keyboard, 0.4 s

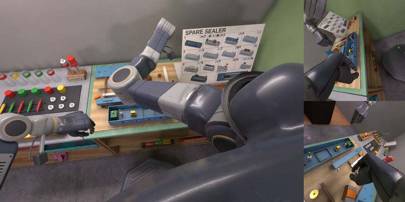R -39 548 452, 0 100 0, -87 0 -50, 0, tips 15 36 124, 16 57 126, 6 43 74, -10 40 66, -21 39 59. L -251 548 168, 0 100 0, -86 0 -52, 0, tips 15 -38 124, 16 -56 126, 7 -43 74, -10 -40 66, -22 -39 60. Base. Head -30 60. Camera 683, 0 87 50, 100 0 0

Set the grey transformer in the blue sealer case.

R> z3 thumb 0 -4 1 index 0 6 1 middle 0 0 3
